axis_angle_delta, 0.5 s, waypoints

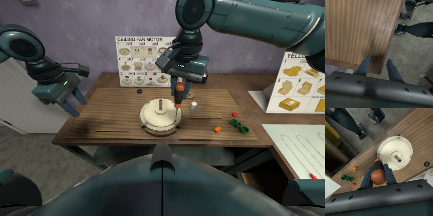R 380 -56 231, 1 0 -100, 44 90 0, 29. L 370 301 174, 1 -1 -100, -100 0 -1, 46. Base. Head 0 48. Camera 108 0 463, 67 0 -74, 0 -100 0

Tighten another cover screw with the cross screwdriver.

right position: 0.0 -0.1 -0.1; rotation: 0.00 0.00 1.00 67.3; gripper: 0.1
left position: 0.0 0.0 0.0
base: 0.0 0.0 0.0
head: -0.1 -0.1
